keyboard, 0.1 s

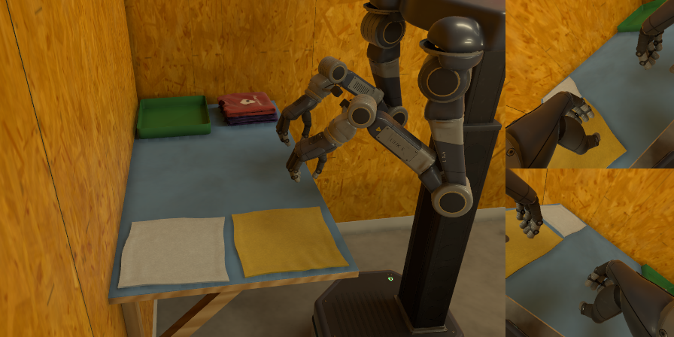R 125 636 1267, -1 99 -11, -97 -4 -25, 30, tips 15 24 124, 21 70 126, 4 70 126, -13 70 122, -27 71 109. L 140 637 1073, -3 99 11, 99 4 -10, 30, tips 15 -24 124, 21 -69 125, 4 -69 125, -13 -70 122, -28 -72 109. Base. Camera 1564, 0 50 87, 100 1 0

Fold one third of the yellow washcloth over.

R> s1 L> s1 x1 B -1 27 0.5
